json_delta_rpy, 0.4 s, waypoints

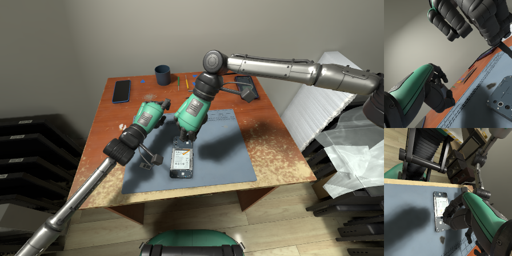R 429 -4 846, 11 3 -99, -80 59 -7, 0, tips 13 38 124, 21 48 122, 4 54 123, -9 33 67, -19 34 62. L 549 95 824, 73 -26 -63, -52 38 -76, 10, tips 17 -29 107, 18 -65 108, 6 -43 74, -10 -40 66, -21 -40 60. Base. Head 0 44. Camera 148 0 1259, 60 0 -80, 0 -100 0

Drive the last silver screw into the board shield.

{"right": {"position": {"x": -0.9, "y": 1.0, "z": -0.4}, "rotation": {"roll": 0.0, "pitch": 0.0, "yaw": -2.0}, "thumb": {"thumb_x": -1.8, "thumb_y": 7.9, "thumb_z": -2.7}, "index": {"index_x": -0.4, "index_y": -1.5, "index_z": -0.4}, "middle": {"middle_x": 0.5, "middle_y": -5.2, "middle_z": -2.5}, "ring": {"ring_x": -0.2, "ring_y": 0.0, "ring_z": -0.4}, "little": {"little_x": 1.0, "little_y": 0.1, "little_z": 0.3}}, "left": {"position": {"x": -0.1, "y": 0.0, "z": 0.3}, "thumb": {"thumb_x": 0.0, "thumb_y": 0.5, "thumb_z": 0.3}, "index": {"index_x": 0.1, "index_y": 0.6, "index_z": -0.1}, "middle": {"middle_x": -0.1, "middle_y": -0.1, "middle_z": 0.2}, "ring": {"ring_x": -0.1, "ring_y": -0.4, "ring_z": -0.7}, "little": {"little_x": 0.2, "little_y": 0.0, "little_z": 0.1}}, "base": {"forward": 0.0, "left": 0.1, "turn_left": 0.0}, "head": {"pan": 0.1, "tilt": 0.0}}
